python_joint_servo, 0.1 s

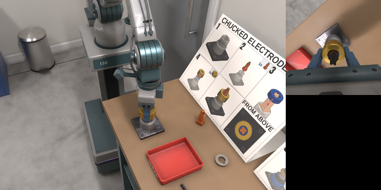R joints -5 33 -8 93 5 54 -69, 603 0 83, 0 0 -100, -90 43 0, 53. Torso joints 530. Base. Camera 1122 -185 712, -67 22 -71, 31 95 -1
arm.servo_j([-0.096, 0.570, -0.135, 1.629, 0.092, 0.946, -1.201])
arm.gripper.move(0.053)
torso.move(0.530)
base.move(0.000, 0.000, 0.000)

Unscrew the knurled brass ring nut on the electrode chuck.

arm.servo_j([-0.032, 0.563, -0.044, 1.635, 0.033, 0.943, -1.650])
arm.gripper.move(0.037)
